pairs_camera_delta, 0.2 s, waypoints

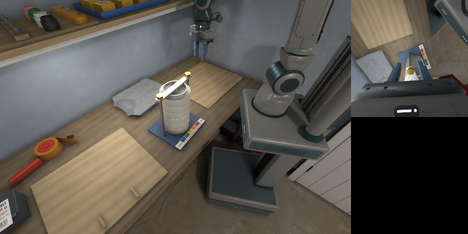R 116 -294 772, 2 69 72, 55 60 -59, 44. Base. Camera 736, -3 -69 -73

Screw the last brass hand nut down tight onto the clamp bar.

position x=+5 y=-3 z=+1 rotation rx=+0.1 ry=+0.2 rz=-0.1 | base forward=+0 left=+0 turn_left=+0.0
